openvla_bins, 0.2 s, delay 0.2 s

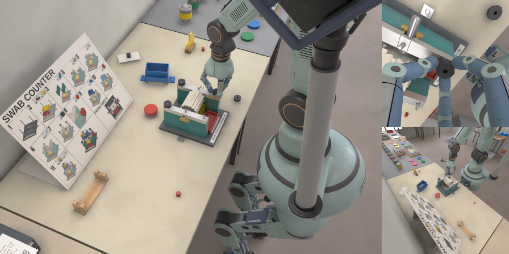R 88 -123 1264, -2 64 77, 92 31 -23, 24, tips 0 -20 146, 17 10 146, -18 9 146. Base. Camera 1013, 2 -64 -77

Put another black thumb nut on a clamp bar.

128 128 128 130 70 58 66 128 126 128 128 128 128 128 128 128 128 128 128
